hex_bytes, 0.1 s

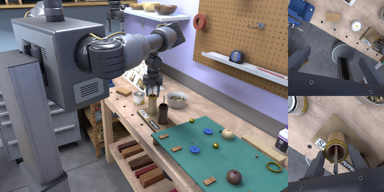R 55 582 1162, 1 100 4, 99 0 -14, 53. L -171 257 1372, 0 100 0, 72 0 -69, 110. Base. Camera 725, 0 45 89, 100 -1 0

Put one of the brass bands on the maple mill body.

8008008007FB807803627800800800800800800000800800800
